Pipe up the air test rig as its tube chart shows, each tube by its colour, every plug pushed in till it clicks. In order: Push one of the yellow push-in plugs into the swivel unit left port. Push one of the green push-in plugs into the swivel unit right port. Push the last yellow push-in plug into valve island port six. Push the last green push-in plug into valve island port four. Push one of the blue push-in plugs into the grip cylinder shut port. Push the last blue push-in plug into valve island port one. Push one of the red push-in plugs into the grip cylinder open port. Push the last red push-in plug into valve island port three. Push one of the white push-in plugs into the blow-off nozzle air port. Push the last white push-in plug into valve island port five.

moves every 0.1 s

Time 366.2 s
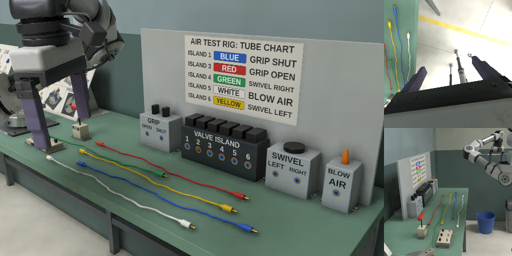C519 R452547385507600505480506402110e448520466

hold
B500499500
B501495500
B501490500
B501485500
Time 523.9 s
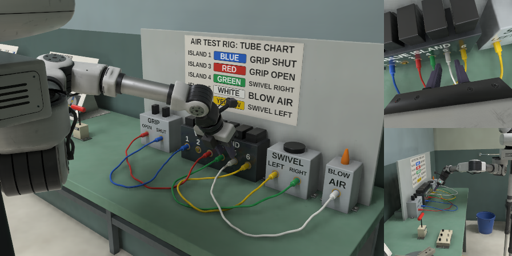C519 R526608504537582544577500436032e416543478

R482470479
R481473476
R479476475
R478478474
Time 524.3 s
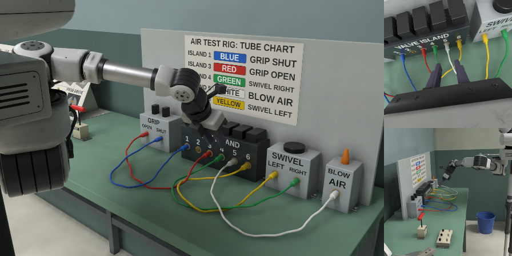C519 R516595493537582544577500436032e407535473

R478478473e477498491
R479479474e478503492
R482483478e482500492
R487487484e487495492
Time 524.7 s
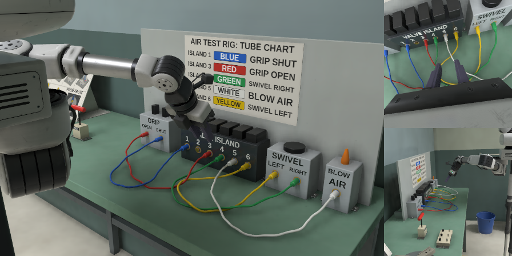C519 R508586483537582544577500436032e398533469

R493493491
hold
hold
hold
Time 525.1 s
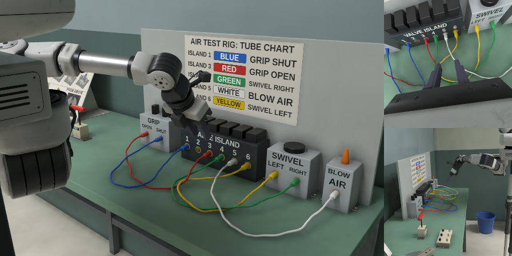C519 R506585481536582544577500436032e396532468

hold
hold
hold
hold
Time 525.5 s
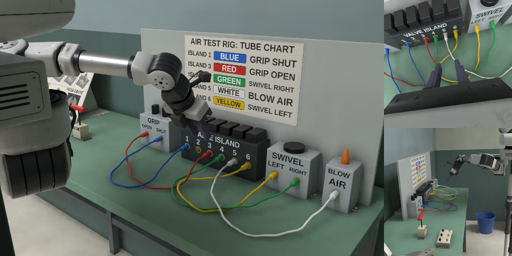C519 R507585481536582544577500436032e396532468

hold
hold
hold
hold
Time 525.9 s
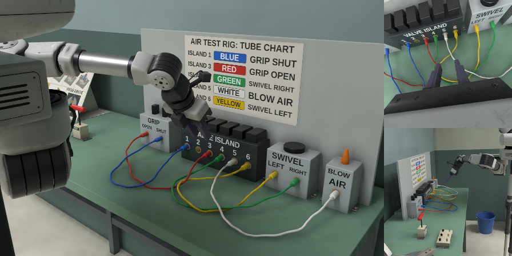C519 R507585481536582544577500436032e396532468

done
